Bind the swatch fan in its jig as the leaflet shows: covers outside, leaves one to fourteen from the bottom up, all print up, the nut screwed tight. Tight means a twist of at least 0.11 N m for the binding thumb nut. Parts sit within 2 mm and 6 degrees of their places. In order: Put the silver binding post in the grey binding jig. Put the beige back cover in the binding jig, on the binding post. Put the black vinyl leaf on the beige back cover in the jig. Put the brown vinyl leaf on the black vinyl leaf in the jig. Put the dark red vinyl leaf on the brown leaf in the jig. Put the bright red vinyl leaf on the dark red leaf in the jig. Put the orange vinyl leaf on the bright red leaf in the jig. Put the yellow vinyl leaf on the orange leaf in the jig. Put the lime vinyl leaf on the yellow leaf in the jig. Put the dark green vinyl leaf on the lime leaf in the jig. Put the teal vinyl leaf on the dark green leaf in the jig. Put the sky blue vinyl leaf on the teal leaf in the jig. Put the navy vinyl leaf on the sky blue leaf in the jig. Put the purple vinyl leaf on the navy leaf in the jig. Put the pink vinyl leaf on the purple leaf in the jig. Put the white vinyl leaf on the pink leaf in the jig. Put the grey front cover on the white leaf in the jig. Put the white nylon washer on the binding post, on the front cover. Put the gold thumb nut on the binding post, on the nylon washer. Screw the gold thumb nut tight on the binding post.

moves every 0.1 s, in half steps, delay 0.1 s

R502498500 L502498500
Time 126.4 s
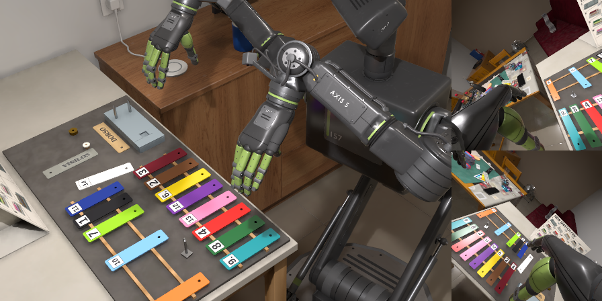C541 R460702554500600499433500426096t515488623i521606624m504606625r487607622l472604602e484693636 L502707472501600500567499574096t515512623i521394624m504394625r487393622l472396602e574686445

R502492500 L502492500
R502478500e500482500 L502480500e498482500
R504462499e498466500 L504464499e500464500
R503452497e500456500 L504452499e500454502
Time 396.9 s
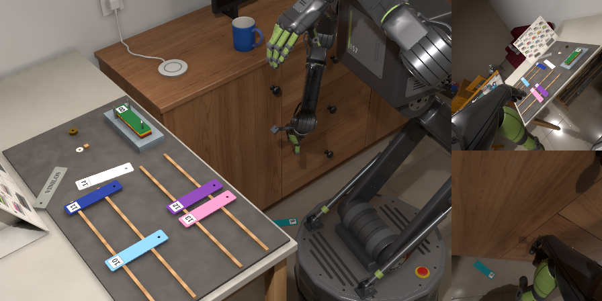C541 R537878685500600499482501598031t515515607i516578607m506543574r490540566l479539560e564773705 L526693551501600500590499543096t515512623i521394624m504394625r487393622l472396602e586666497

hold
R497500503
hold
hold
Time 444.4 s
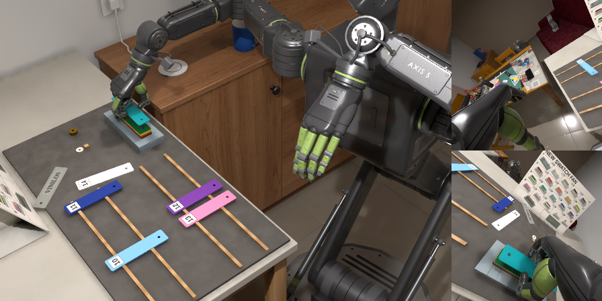C541 R420760592500600500418500442019t516523607i517569608m506545563r490543556l478542551e499711652 L530693465500600500567499574096t515512623i521394624m504394625r487393622l472396602e605665438

hold
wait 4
R500498498
hold
R500500500
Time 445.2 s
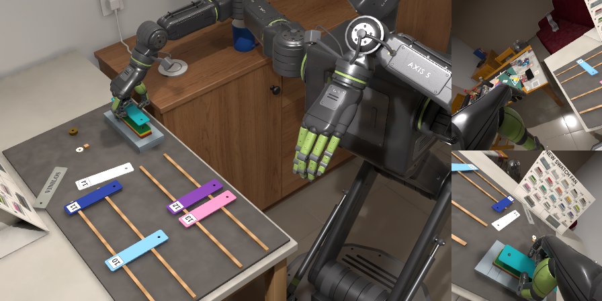C541 R420760592500600500418500442019t516523607i517569608m506545563r490543556l478542551e499711652 L530693465500600500567499574096t515512623i521394624m504394625r487393622l472396602e605665438

R500504500
R501506498
R503508497
R502506500
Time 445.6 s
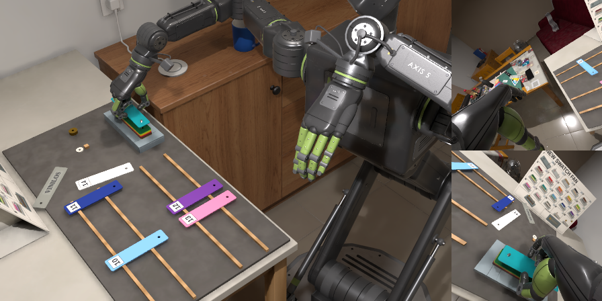C541 R420761592500600500418500442019t516523607i517569608m506545563r490543556l478542551e498711652 L530693465500600500567499574096t515512623i521394624m504394625r487393622l472396602e605665438

R500502502
R500502500
R501506498
hold
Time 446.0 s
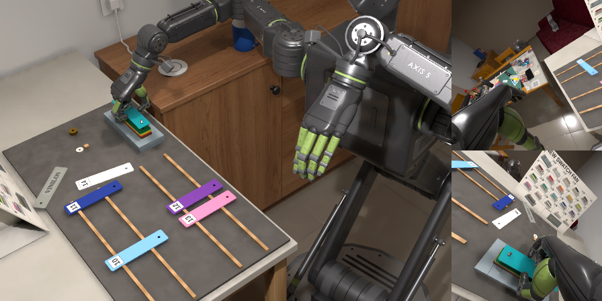C541 R419762592500600500418500442019t516523607i517569608m506545563r490543556l478542551e499711652 L530693465500600500567499574096t515512623i521394624m504394625r487393622l472396602e605665438

hold
hold
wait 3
R502508500
R502518500500502500500
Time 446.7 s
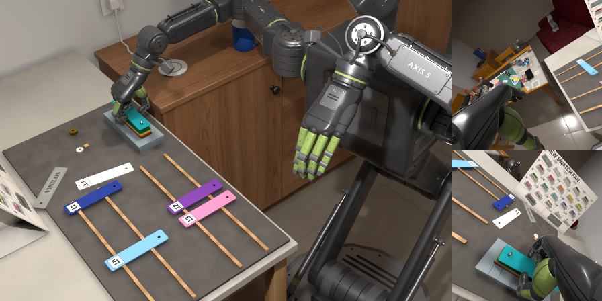C541 R420764592500600500418500442019t516523607i517569608m506545563r490543556l478542551e498711652 L530693465500600500567499574096t515512623i521394624m504394625r487393622l472396602e605665438

R502516500
R502510500
hold
hold
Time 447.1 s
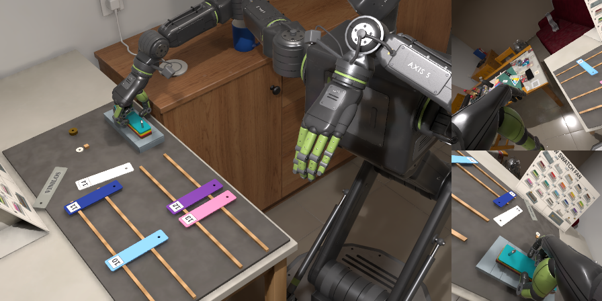C541 R420767592501600500418500443019t516523607i517569608m506545563r490543556l478542551e498711652 L530693465500600500567499574096t515512623i521394624m504394625r487393622l472396602e605665438

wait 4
R501498498t500502499i501496499
Rt499500500i500499500
Rt500498500i500502500
Rt499495500i499505500
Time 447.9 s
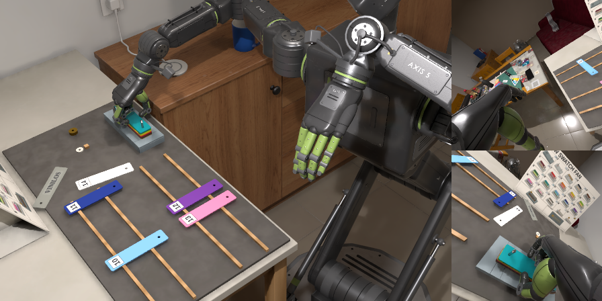C541 R420767592500600500418500443019t516523607i517569608m506545563r490543556l478542551e498711652 L530693465500600500567499574096t515512623i521394624m504394625r487393622l472396602e605665438

Rt499492501i499510500m500499503r500499502l500499501
Rt499494500i499508499m500499506r501497503l501498505
Rt500497500m500498508r500499505l500499503
Rm500499507r500499503l501498505
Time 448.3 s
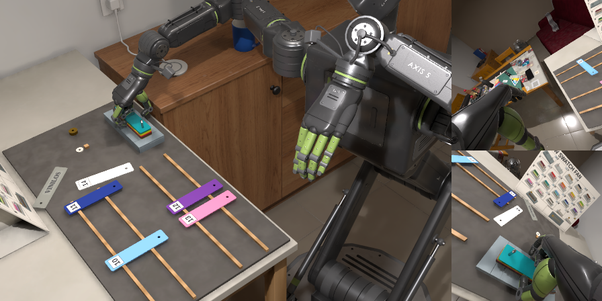C541 R420767592500600500418500443031t515515608i516578608m506544567r490541558l478541553e498711652 L530693465500600500567499574096t515512623i521394624m504394625r487393622l472396602e605665438

Rm500500505r500500502l500500503
Rr500501504
R502498500r500500504l500500502
Rm500500501
